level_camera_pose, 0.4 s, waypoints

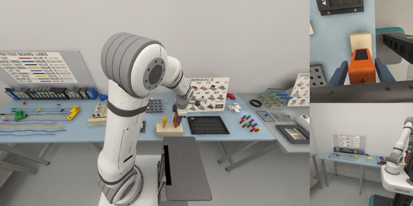R 150 555 399, 0 100 -1, 1 -1 -100, 58. Base. Head -90 46. Camera 737, 0 72 70, 100 0 0
R537639350500600499501499400058 B500500500 E500500

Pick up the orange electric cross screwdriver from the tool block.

R537639350500600499501499400018 E501500
